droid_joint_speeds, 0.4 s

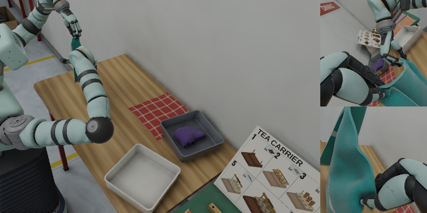R joints 116 80 -54 123 124 -85 75, 473 -101 1043, -4 19 -98, 86 51 6, 0, tips 14 29 106, 20 41 105, 4 42 107. L joints 111 53 -27 92 142 -106 33, 493 48 1156, 5 -24 -97, -21 95 -24, 2, tips 12 -31 105, 18 -44 106, 3 -47 105. Torso joints 100. Base. Camera 50 -988 1784, 51 52 -68, 77 -63 10

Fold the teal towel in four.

[0.68, -0.08, -0.23, -0.01, 0.16, -0.68, 0.80, 1.00, 0.000, 0.000, 0.000, 0.000, 0.000, 0.000, 0.000, -0.002, -0.001, -0.03, 0.47, -0.11, 0.54, 0.04, 0.02, 0.53, 1.00, 0.000, 0.000, 0.000, 0.000, 0.000, 0.000, 0.000, 0.000, 0.000, 0.000, 0.000, 0.000, 0.000]
